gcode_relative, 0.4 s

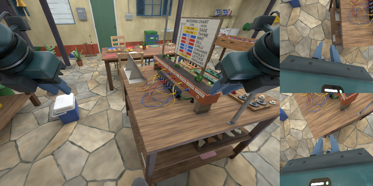R 366 -221 413, 50 0 -86, 1 -100 1, 25. L 371 221 412, 50 0 -87, 0 -100 0, 25. Base. Head 0 35. Camera 117 0 581, 82 0 -58, 0 -100 0

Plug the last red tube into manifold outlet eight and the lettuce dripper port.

M100 (base) 4.7 -11.9 0.1
